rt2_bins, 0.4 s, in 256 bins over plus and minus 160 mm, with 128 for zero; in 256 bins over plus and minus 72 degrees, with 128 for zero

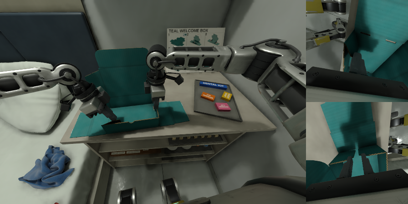R 428 -90 78, 1 0 -100, -100 5 -1, 25. L 393 96 71, -15 -37 -92, 99 -5 -14, 0. Base. Head -11 46. Camera 117 -16 416, 68 -14 -72, -20 -98 0

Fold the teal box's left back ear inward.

0 128 128 128 128 128 128 191 147 158 148 120 98 97 254 128 128 128 128 128
